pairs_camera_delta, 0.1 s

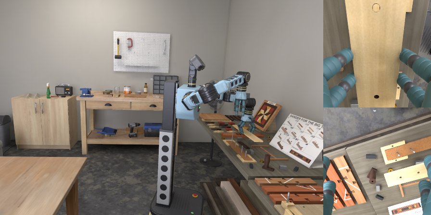R 492 27 1427, -4 98 21, 23 -20 95, 112, tips 19 -66 131, 19 66 131, -19 66 131, -19 -66 131. L 623 179 1651, -3 98 20, -100 -2 -7, 51, tips 19 33 131, 19 -35 131, -19 -34 131, -19 33 131. Base. Camera 660, 4 -98 -21

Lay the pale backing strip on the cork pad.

R: position x=+0 y=+0 z=+0 | L: position x=-32 y=-2 z=+20 rotation rx=+0.2 ry=-0.1 rz=+0.6 grip=-15 thumb thumb_x=+0 thumb_y=-27 thumb_z=-8 index index_x=+0 index_y=+42 index_z=-16 middle middle_x=+0 middle_y=+41 middle_z=-16 ring ring_x=+0 ring_y=-40 ring_z=-16 | base forward=+0 left=+0 turn_left=+0.0
